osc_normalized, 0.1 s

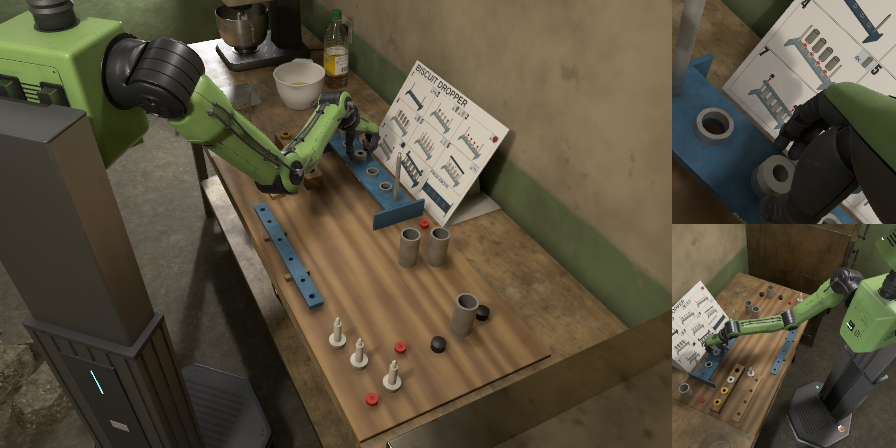R 614 -358 95, 1 0 -100, 84 -54 1, 44, tips 15 17 124, 24 77 126, 6 77 125, -10 40 65. Base. Camera -633 -687 969, 71 23 -66, 31 -95 0

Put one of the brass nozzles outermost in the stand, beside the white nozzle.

[-0.010, 0.017, 0.064, 0.000, 0.000, 0.000, -0.03, 0.000, 0.000, 0.000, 0.000, 0.000, 0.000, 0.000, 0.000, 0.000, 0.000, 0.000, 0.000, 0.000, 0.000, 0.000]
